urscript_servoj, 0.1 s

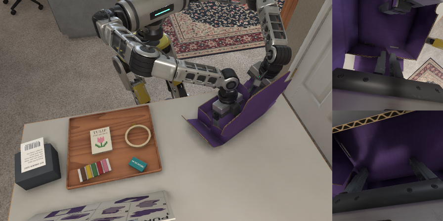R joints 97 6 -113 67 -85 66 -121, 558 -17 17, 22 1 -98, -2 100 0, 100. L joints 104 18 -117 60 -59 84 -56, 538 134 74, -16 -5 -99, -99 2 16, 11. Torso joints 336. Base. Camera 858 -523 822, -49 35 -80, 59 80 -2
servoj([1.7000, 0.1122, -1.9787, 1.1682, -1.4811, 1.1491, -2.1076]) # right
rq_move(22) # right
servoj([1.8120, 0.3132, -2.0381, 1.0389, -1.0311, 1.4654, -0.9756]) # left
rq_move(230) # left
set_torso([0.336])
set_base([0.000, 0.000, 0.0000])

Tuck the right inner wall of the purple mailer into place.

servoj([1.6837, 0.1076, -1.9831, 1.1542, -1.4789, 1.1433, -2.1095]) # right
servoj([1.7717, 0.2711, -2.0349, 0.9355, -1.0056, 1.5231, -1.0158]) # left
rq_move(228) # left
set_torso([0.335])
set_base([0.000, 0.000, 0.0002])
